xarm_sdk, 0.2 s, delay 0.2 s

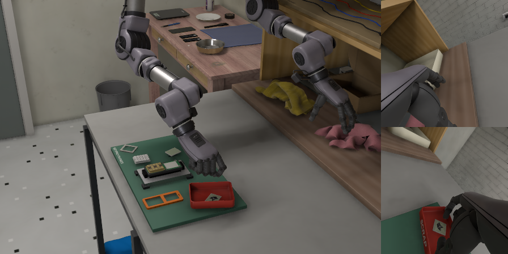R 518 -407 75, 4 1 -100, 99 14 4, 21, tips 15 21 109, 23 71 109, 5 43 74, -11 40 66, -27 38 59. L 643 -2 141, 1 -1 -100, -99 -14 -1, 96, tips 15 12 123, 26 -105 124, 5 -106 125, -16 -106 122, -40 -102 103. Base. Camera 1384 -1250 890, -65 59 -48, 68 74 -1
right.set_servo_cartesian([517.6, -406.5, 74.5, 177.9, 0.0, 98.1])
right.set_gripper_position(190)
right.move_thumb(15.0, 20.8, 108.7)
right.move_index(23.1, 71.4, 109.4)
right.move_middle(5.0, 43.2, 73.9)
right.move_ring(-11.3, 40.2, 65.6)
right.move_little(-27.1, 37.8, 58.9)
left.set_servo_cartesian([642.7, -2.0, 140.8, -179.7, -0.8, -82.2])
left.set_gripper_position(850)
left.move_thumb(15.0, 12.0, 123.1)
left.move_index(25.9, -105.4, 124.4)
left.move_middle(5.0, -106.2, 125.3)
left.move_ring(-16.1, -106.3, 121.7)
left.move_little(-39.7, -102.0, 103.2)
base.move(0.0, 0.0, 0.0)

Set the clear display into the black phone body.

right.set_servo_cartesian([422.3, -376.8, 75.9, 177.8, -0.5, 90.7])
right.set_gripper_position(187)
right.move_thumb(15.2, 21.2, 108.7)
right.move_index(23.1, 71.5, 109.3)
right.move_middle(5.0, 43.2, 74.1)
right.move_ring(-11.4, 40.2, 65.7)
right.move_little(-27.1, 37.8, 59.3)
left.set_servo_cartesian([642.3, -1.5, 140.6, -179.6, -0.7, -82.2])
base.move(0.1, -0.1, 0.0)
